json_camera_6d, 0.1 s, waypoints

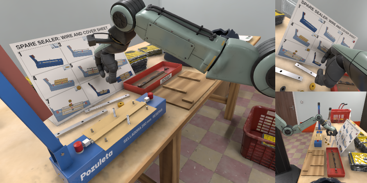R -112 -43 606, -3 86 51, -54 -44 72, 14, tips 22 33 129, 23 78 131, 8 52 90, -13 48 80. Base. Camera 352, -9 -87 -48
{"arm": {"position": [-0.112, -0.043, 0.606], "rotation": [-0.841, 0.251, -0.479, -0.540, -0.441, 0.716], "gripper": 0.014, "thumb": [0.022, 0.033, 0.129], "index": [0.023, 0.078, 0.131], "middle": [0.008, 0.052, 0.090], "ring": [-0.013, 0.048, 0.080]}, "base": [0.000, 0.000, 0.000]}

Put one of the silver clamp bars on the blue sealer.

{"arm": {"position": [-0.113, -0.034, 0.620], "rotation": [-0.831, 0.267, -0.487, -0.555, -0.440, 0.706], "gripper": 0.014, "thumb": [0.022, 0.032, 0.129], "index": [0.023, 0.078, 0.130], "middle": [0.008, 0.053, 0.090], "ring": [-0.013, 0.048, 0.080]}, "base": [0.000, 0.000, 0.000]}
